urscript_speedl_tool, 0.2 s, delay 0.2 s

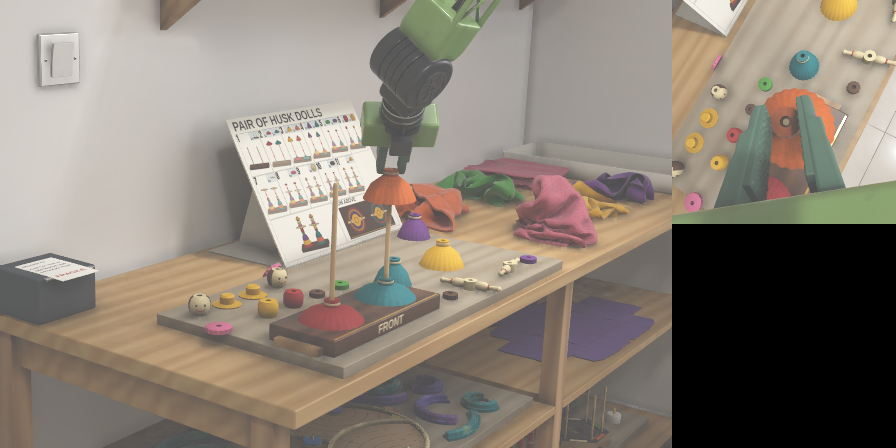R 97 339 1735, -6 74 67, 100 0 8, 22. Camera 1389, 1 24 97, 100 -3 0

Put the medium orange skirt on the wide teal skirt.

speedl(in_tool([-0.106, 0.001, 0.116, 0.00, 0.00, 0.00]), a=5)
rq_move(216)
